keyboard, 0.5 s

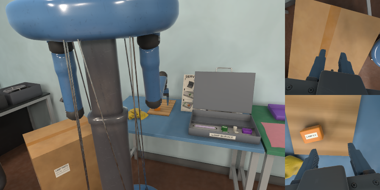R 129 568 1297, 0 100 0, 99 0 -11, 66. L -548 549 1258, -11 95 29, 69 28 -66, 31. Base. Camera 647, -2 35 94, 100 6 0

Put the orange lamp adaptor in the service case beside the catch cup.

R> a37 f2 w32 q1
